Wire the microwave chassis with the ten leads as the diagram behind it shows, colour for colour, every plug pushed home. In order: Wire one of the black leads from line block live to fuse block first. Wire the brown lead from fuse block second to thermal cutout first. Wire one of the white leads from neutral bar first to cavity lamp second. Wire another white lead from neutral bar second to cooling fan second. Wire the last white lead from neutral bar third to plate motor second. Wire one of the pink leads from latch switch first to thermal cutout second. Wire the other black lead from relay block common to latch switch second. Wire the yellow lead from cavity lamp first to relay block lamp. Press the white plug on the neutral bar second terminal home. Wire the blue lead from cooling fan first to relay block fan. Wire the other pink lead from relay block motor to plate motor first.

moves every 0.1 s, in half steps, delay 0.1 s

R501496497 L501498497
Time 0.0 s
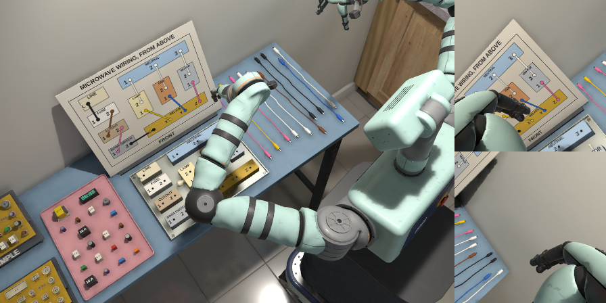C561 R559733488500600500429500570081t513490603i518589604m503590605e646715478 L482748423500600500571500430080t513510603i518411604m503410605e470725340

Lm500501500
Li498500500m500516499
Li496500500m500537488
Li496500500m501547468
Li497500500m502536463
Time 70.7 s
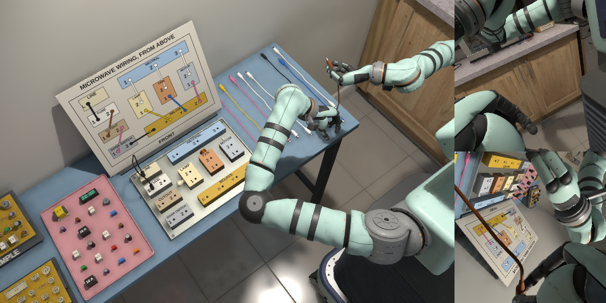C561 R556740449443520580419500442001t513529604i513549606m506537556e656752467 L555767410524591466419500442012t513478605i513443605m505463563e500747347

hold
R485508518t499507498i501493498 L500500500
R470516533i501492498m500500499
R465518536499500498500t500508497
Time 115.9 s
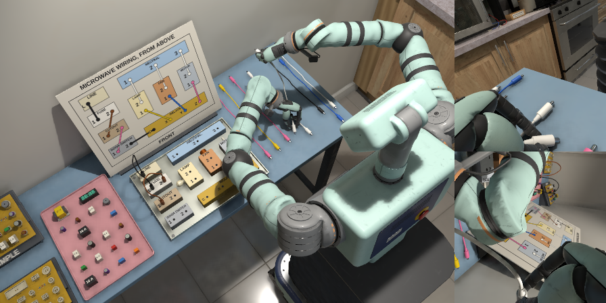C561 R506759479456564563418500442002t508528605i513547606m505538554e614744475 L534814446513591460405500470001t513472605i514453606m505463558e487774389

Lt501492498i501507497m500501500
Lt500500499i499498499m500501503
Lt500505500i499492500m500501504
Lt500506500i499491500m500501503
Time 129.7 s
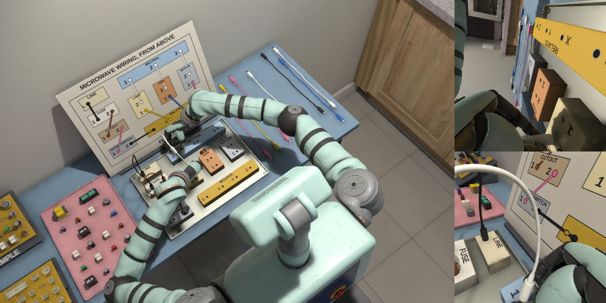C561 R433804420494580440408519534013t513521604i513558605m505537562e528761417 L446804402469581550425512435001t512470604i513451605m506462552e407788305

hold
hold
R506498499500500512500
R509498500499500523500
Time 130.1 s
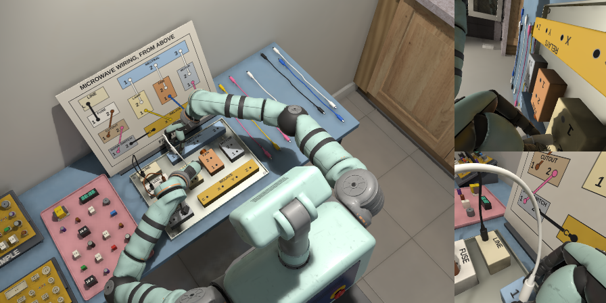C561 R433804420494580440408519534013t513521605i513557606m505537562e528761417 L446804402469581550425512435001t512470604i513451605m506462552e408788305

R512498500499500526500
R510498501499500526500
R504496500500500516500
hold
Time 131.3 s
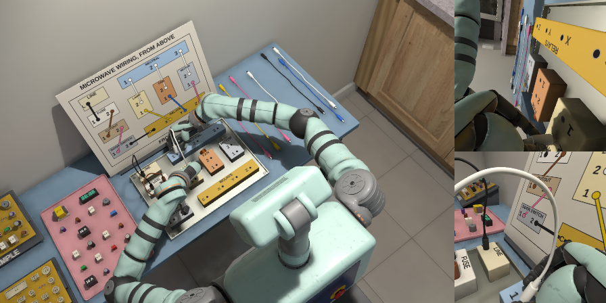C561 R435803420478577440406500534013t513521605i513557605m505537562e537768419 L446804402469581550425512435001t512470604i513451605m506462552e408788305

hold
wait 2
R500498500
hold
hold
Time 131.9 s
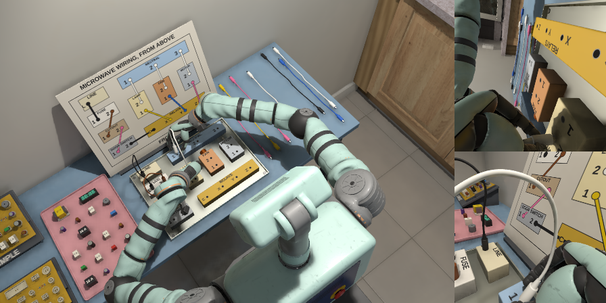C561 R434803421478577440406500534013t513521605i513557605m505537562e537768419 L446804402469581550425512435001t512470604i513452605m506462552e408788305

hold
Rt500505500i500494500
hold
Rt500505500i501494500
Rt500505500i501494500
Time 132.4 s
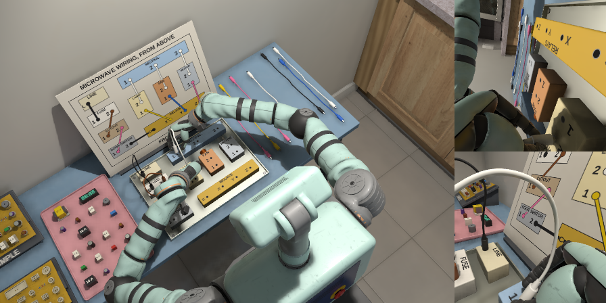C561 R434803421478577440406500534008t513525605i513553606m505537562e536768418 L446804402469581550425512435001t512470604i513452605m506462552e408788305

Rt500505500i501494500
Rt499505500i500494500
Rt500505500i500499499
Rt500505500
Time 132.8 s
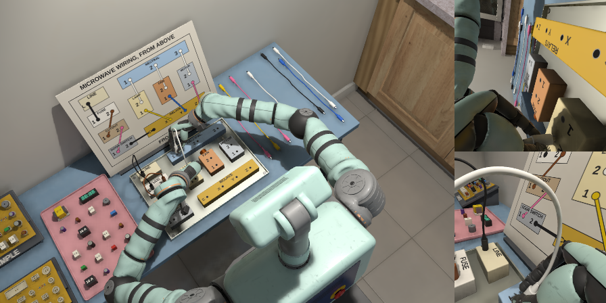C561 R434803421478577440406500534000t513530605i514548606m505537562e536768418 L446804402469581550425512435001t512470604i513451605m506462552e408788305

Rt500505500i500501499
Ri500499500
Rt500504498i501494499
Rt500505498i501493499m500500497
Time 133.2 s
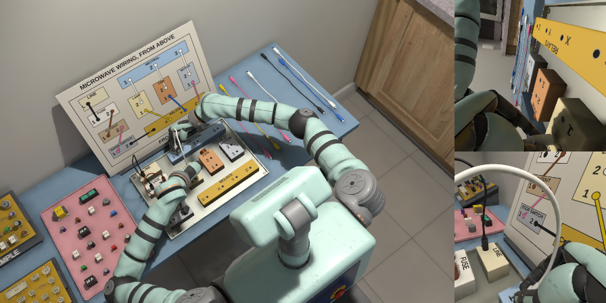C561 R434803421478577440406500534000t513534605i514548605m505537562e536768418 L446804402469581550425512435001t512470604i513452605m506462552e408788305

Rt500505498i501493498
Rt500503499i500496499m500500498
Rt499496500i499504500m500500501
Rt499489500i499510500m500500502
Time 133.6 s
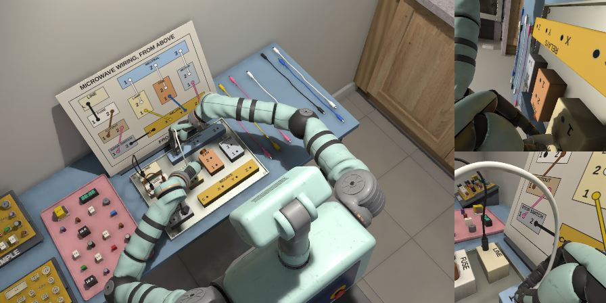C561 R434803421478577440406500534000t514536604i514544605m505537560e536768418 L446804402469581550425512435001t512470604i513451605m506462552e408788305

Rt499487500i499512500m500500503
hold
hold
hold
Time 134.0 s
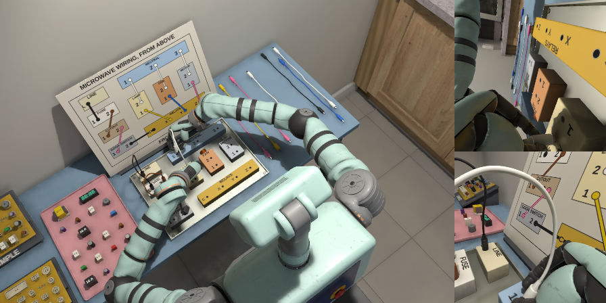C561 R434803421478577440406500534009t513524604i513555605m505537562e536768418 L446804402469581550425512435001t512470604i513452605m506462552e408788305

hold
hold
hold
R501498502490510494500
R503498505478520489500
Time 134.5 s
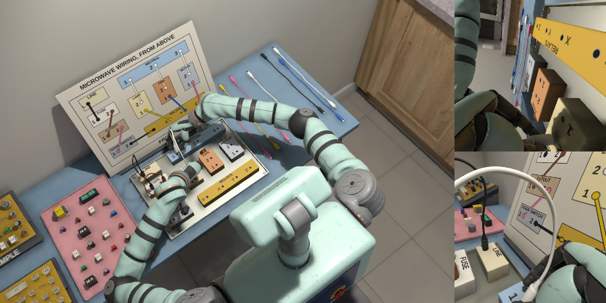C561 R434803421478576439407501536012t513522604i513557605m505537563e536768418 L446804402469581550425512435001t512470604i513452605m506462552e408788305

R501498506477522488500
R501500506476522486500e494486501
R502500508476522486500
R502498508476522486500
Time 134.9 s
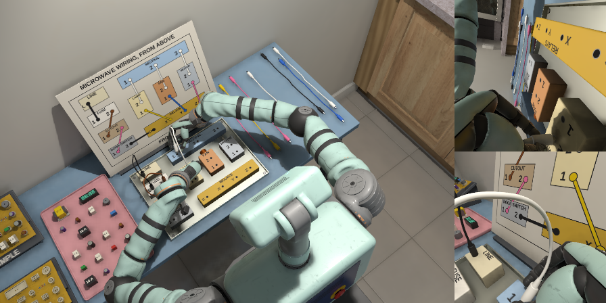C561 R434803422473565429416521550012t513522604i513557605m505537563e536765419 L446804402469581550425512435001t512470604i513452605m506462552e408788304

R503500505476522486500
R503500505479522487500
R502498503487512493500
hold
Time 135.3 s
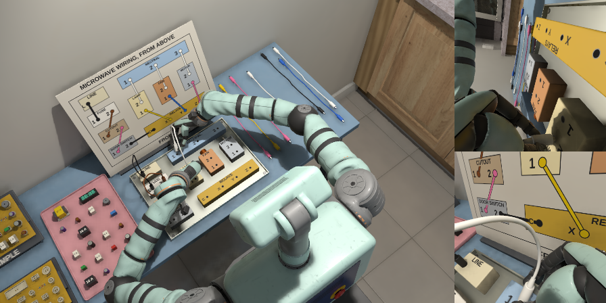C561 R434803424468557424426535557012t513522604i513557605m505537563e536764419 L446804402469581550425512435001t512470604i513452605m506462552e408788304

R501496497500500500500
hold
hold
hold
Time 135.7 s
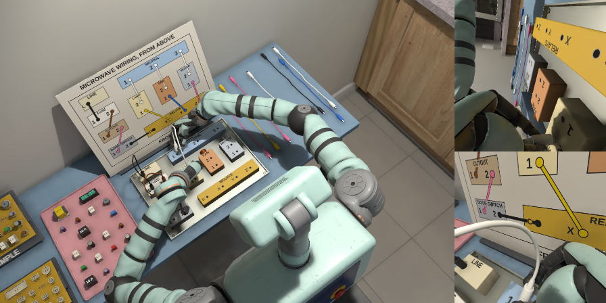C561 R434803424468556424426536557012t513522604i513557605m505537563e536764419 L446804402469581550425512435001t512470604i513451605m506462552e408788304

hold
hold
hold
L501498502t503488497i503514495
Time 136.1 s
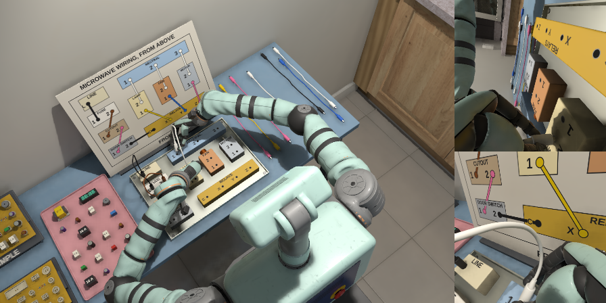C561 R434803424468556424426536557012t513522604i513557605m505537563e536764419 L446804402469581550425512435001t512470604i513452605m506462552e408788304

L501496502t503484494i503519492
L503494501t503483494
L502492499
L502490499i500519491
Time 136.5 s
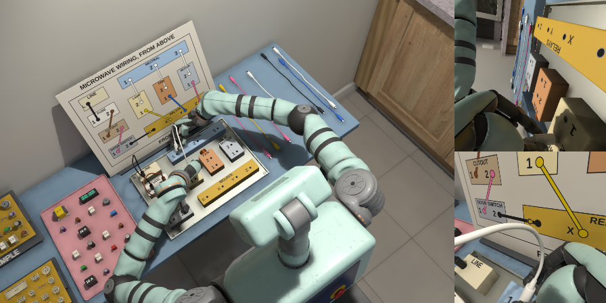C561 R434803424468556424426536557012t513522604i513557605m505537563e536764419 L446803403469581549425512435000t513470604i517452606m506462552e408787305

L501488497
L502488496
L501490497t503482493
R503498498 L502490499
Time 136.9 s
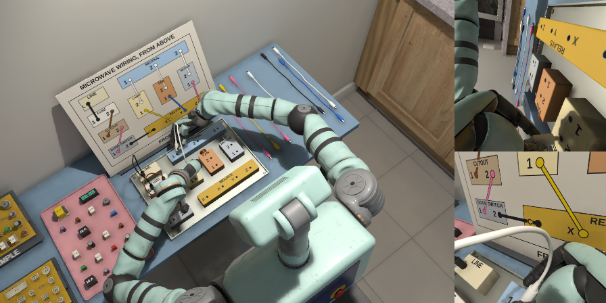C561 R434803424468556424426536557012t513522604i513557605m505537563e536764419 L446802402469581550425512435001t513471604i514452605m506462552e407787305

L502490499
hold
hold
hold
L502488499t503484494i502516493
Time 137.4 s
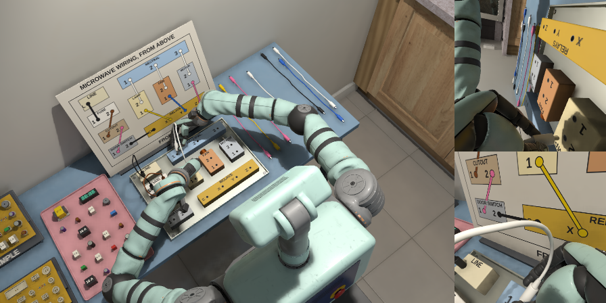C561 R434804424468556424426536557012t513522604i513557605m505537563e536764420 L446801402469581549425512435001t513470604i514452605m506462552e407786306

L502480499t503486495i502515494
L502478499t503487496i503514495
L502480499t502488496i502513495
L501486497i502513495
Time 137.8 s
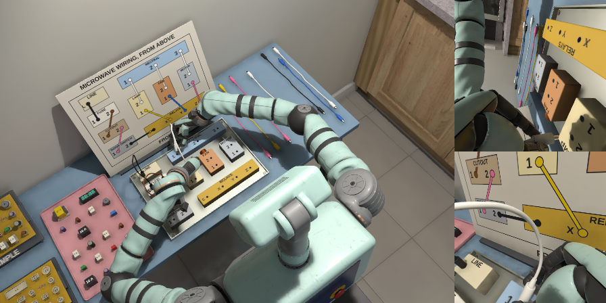C561 R434804424468556424426536557012t513522604i513557605m505537563e536764419 L446798403469581549425512435001t514471604i513452605m506462552e406784307

Lt501488496i502512495
Lt501489496
hold
hold
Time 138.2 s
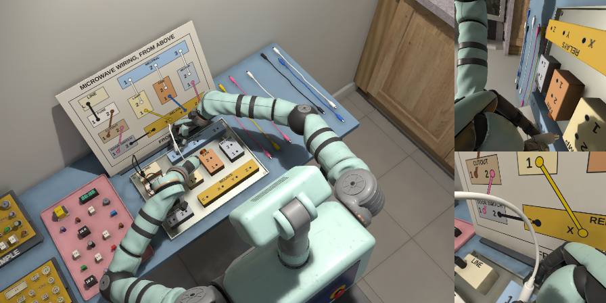C561 R434804424468556424426536557012t513522604i513557605m505537563e536764419 L446796402469581549425512435001t514471604i514452605m506462552e405783307

R504484502 L502494499i501511496
R506468510 L502488499
R508460514 L502484499e501500506
R510458513 L503484498t500489497
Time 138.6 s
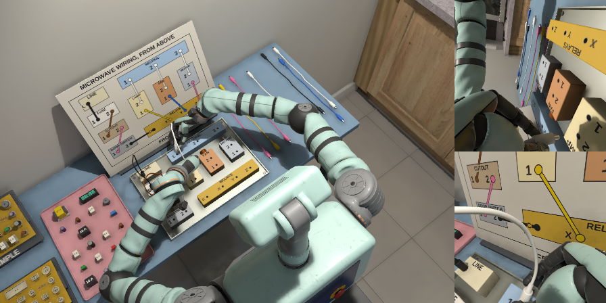C561 R435800425468556424426536557012t513522604i513557605m505537563e536762420 L446795403469581549425512435001t514471604i514452605m506462552e405783307

R510456513 L503486498
R508456514 L502484499
R510460513502500499500 L501484497
R511462512504498500500i500499500 L501484497
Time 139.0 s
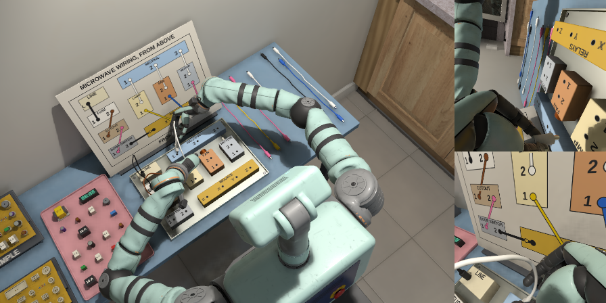C561 R436792428468556424426536557012t513522604i513557605m505537563e537758422 L446793403469581549425512435001t513471605i514452605m506462552e405782309

R514466513510494501500 L502484499
R517468513513490502500 L502484499
R520472512516486500500t500501500 L501482497
R524476510522484499500 L501482497
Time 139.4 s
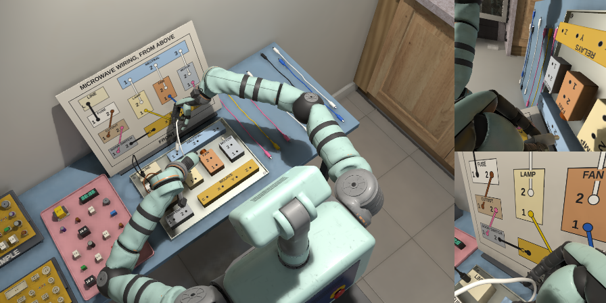C561 R439785432471561426424532556012t513522604i513556605m505537563e539754423 L446790403469581549425512435001t513471605i514452605m506462552e404780309

R526478510526482501500 L502482499
R526480510529480502500 L502482499
R526482510529480502500 L502482499
R528482509528480500500 L501482497
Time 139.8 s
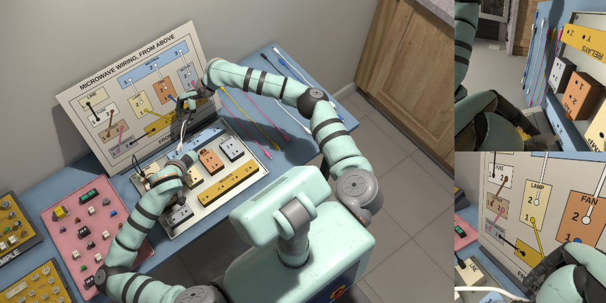C561 R445781435480574436416521550011t513523604i513556605m505537563e542750424 L446786403469581549425512435001t513471605i514452605m506462552e403778310

R528484509530480499500e514480504 L501482497
R528484509531478501500 L502482499
R528482509529478502500 L502482499
R528484509528480500500 L501484497
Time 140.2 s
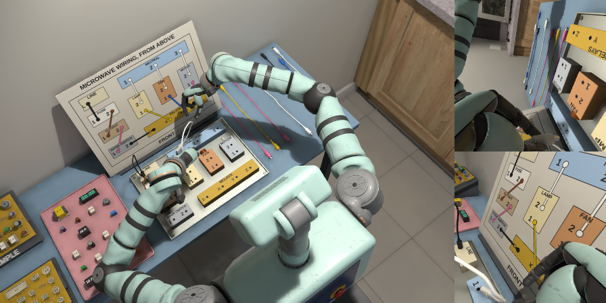C561 R451778438488587452409510540011t513523604i513556605m505537563e547746426 L446783403469581549425512435001t513471605i514452605m506462552e403775311

R528482509530480499500 L501482497
R528484509530478499500 L502482499
R530484508529478502500 L502482499
R530484508529480502500 L501482497
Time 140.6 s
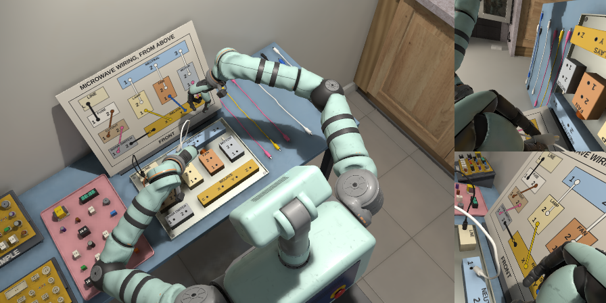C561 R457776441494596472403502526011t513523604i513556605m505537563e552744427 L446780403469581549425512435001t513471605i514452605m506462552e402773312

R530484508530480499500 L502482496
R530484508530480499500 L501482497
R528486509528480500500 L501482497
R527486508528480500500 L502482499
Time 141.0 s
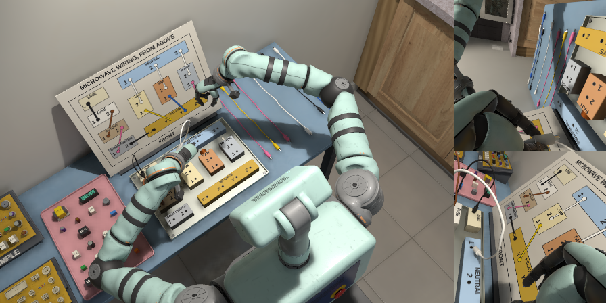C561 R464772445496600496400496508011t513523604i513556605m505537563e560743427 L446776403469581549425512435001t513471605i514452605m506462552e401770313

R527484508529478502500 L502482499
R530486508531478501500 L501482497
R530488508530480499500 L501482497
R530486508528480500500 L501482497
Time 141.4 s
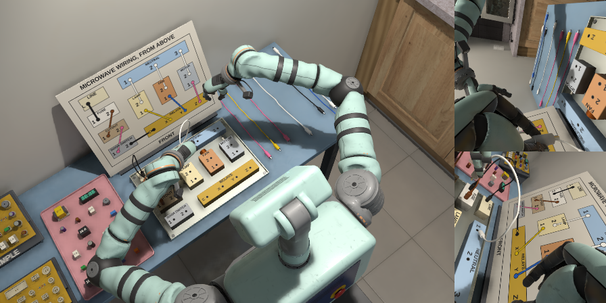C561 R470770448494599516400495493011t513523604i513556605m505537563e565742427 L446773403469581549425512435001t513471605i514452605m506462552e401768314

R530486508528480500500 L501482497
R530486508528480500500 L502482499
R527486508528480500500 L502482499497500499500
R525488507525482500500 L499480498495500496500e501492511
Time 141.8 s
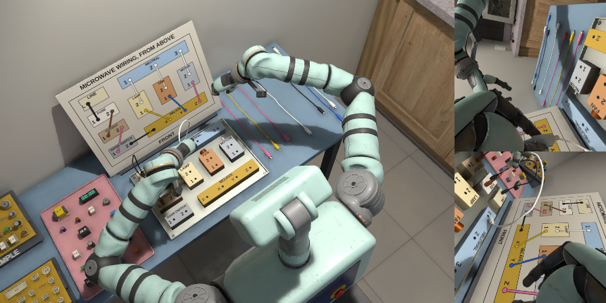C561 R476768451490593536403498477011t513523604i513556605m505537563e572742427 L446770403469581549425512435001t513471605i514452605m506462552e400765315

R520490507519486501500 L497478499492502493500
R516492505514490501500 L497476502486504492500
R513494502512492500500 L498472504481504490500
R507496501509496500500 L496470505477504488500
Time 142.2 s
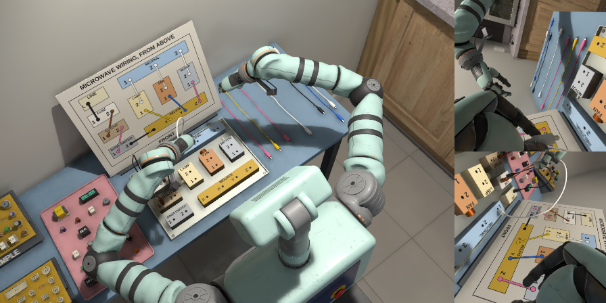C561 R481766453484586549406502466011t513523604i513556605m505537563e578743426 L446766403474586544425510435001t513471605i514452605m506462552e400761318

R504496500504498500500 L494470506475504484500
L494470506472506484500
L496468505470506483500
L496466505471506482500
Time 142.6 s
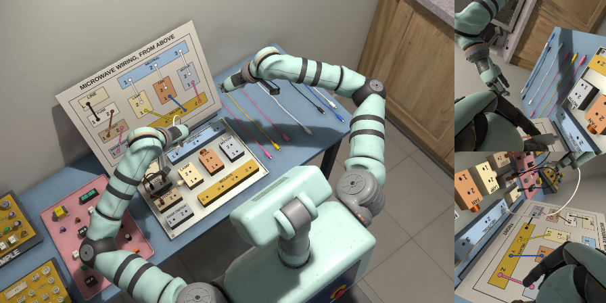C561 R482765454483584552407504464011t513523604i513556605m505537563e579743425 L445760404485595526423506436001t513471605i514452605m506462552e401751323

L494468506471506482500
L494470506470506483500
L494470506471506484500
L495470507472506484500
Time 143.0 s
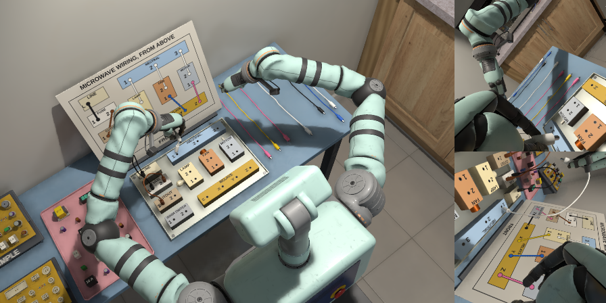C561 R482765454484584552407504464011t513523604i513556605m505537563e579743425 L444754405500600503421502439001t513471605i514452605m506462552e405742329

L498478504481504488500
L499488498
hold
L500496496500500500500
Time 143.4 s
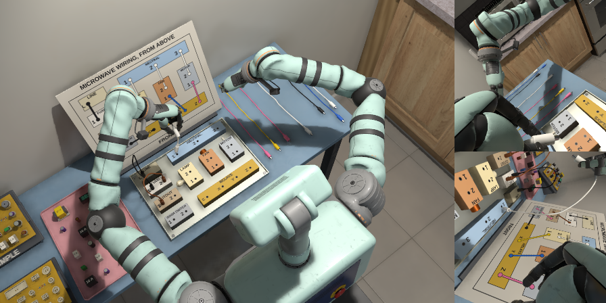C561 R482766454483584552407504464011t513523604i513556605m505537563e579743425 L444750406508599489419500442001t513471605i514452605m506462552e409736334

R500496496
L501498497
hold
L500498496
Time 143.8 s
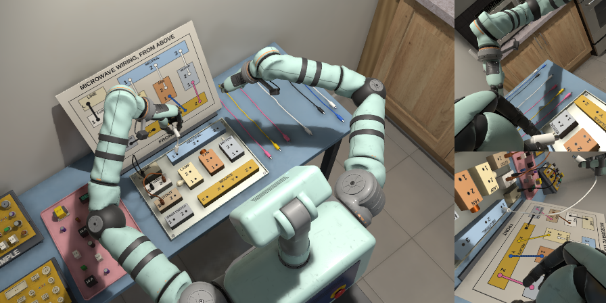C561 R482765453483584552407504464011t513523604i513556605m505537563e579743425 L444749406508599489419500442001t513471605i514452605m506462552e409736334

R498496497 L499498494
hold
hold
hold
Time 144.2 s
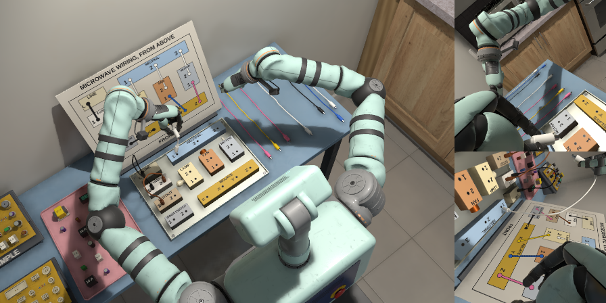C561 R481765453483584552407504464011t513523604i513556605m505537563e579743425 L444750406508599489419500442001t513471605i514452605m506462552e409736334

R501494497 L501496497
R502488496e497490499 L501488497e506492503
R502476495e498482497 L502476495e510480501
R502464495e494474494 L502464495e513466499
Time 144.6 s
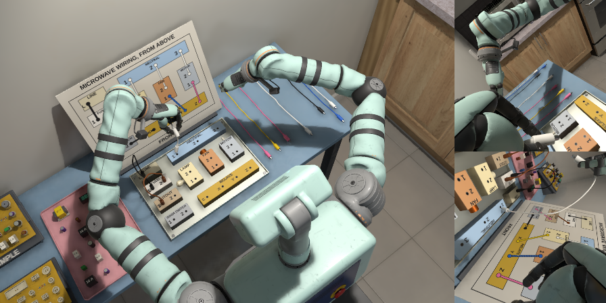C561 R482764453483584552407504464011t513523604i513556605m505537563e579742425 L444748406508599489419500442001t513471605i514452605m506462552e409736334

R502456495e493468492 L502458495501500502500e515458498
R501450497501500502500e493462492 L502450495e518452499
R501446497e492458493 L500446496e519450501
R501452497e492462493 L501452497e517454502
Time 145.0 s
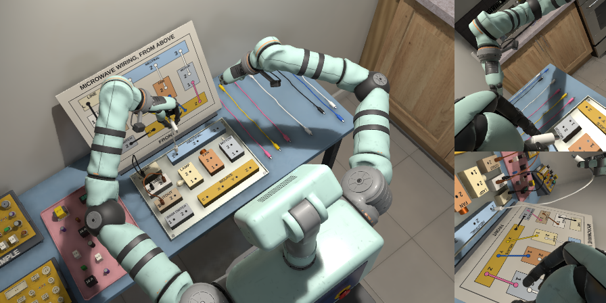C561 R482753453483584552407503464011t513523604i513556605m505537563e579734424 L444738405508599489419500442001t513471605i514452605m506462552e412726333

R499462498e492468493 L499462498e514462501
R499466498e492468493 L499466498e513464499
R499458498e492464493 L501460497e514458501
R500458496e492464493 L500458496e514458501
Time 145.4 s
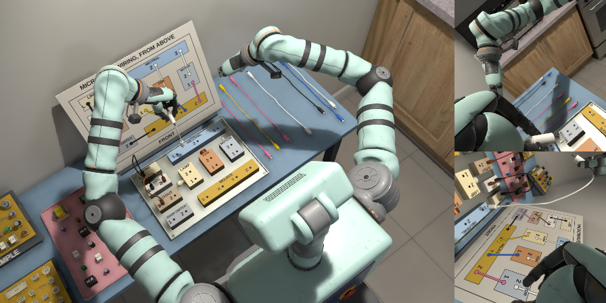C561 R482745453483584552407503464011t513523604i513556605m505537563e578726422 L444729406508599489419500442001t513471605i514452605m506462552e415716333

R500456496e493462495 L500456496e514456501
R501460497e493464495 L498460497e513462502
R501464497e493468495 L499466498e513466502
R499458498e493464495 L499460498e514458504
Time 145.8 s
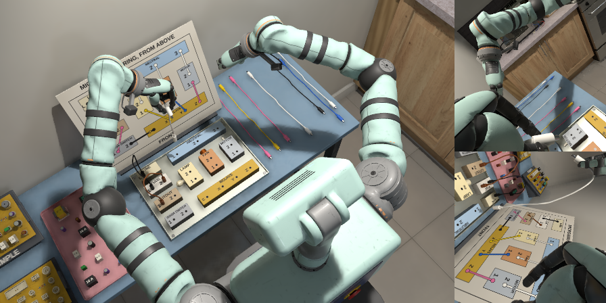C561 R482736453483584552407503464011t513523604i513556605m505537563e577717421 L444720405508599489419500442001t513471605i514452605m506462552e417707332

R499456498e493460495 L501456497e513456502
R500456496e493460495 L500456496e513458502
R500456496e493460495 L500456496e514456504
R501456497499500498500e491460496 L501456497e514458504
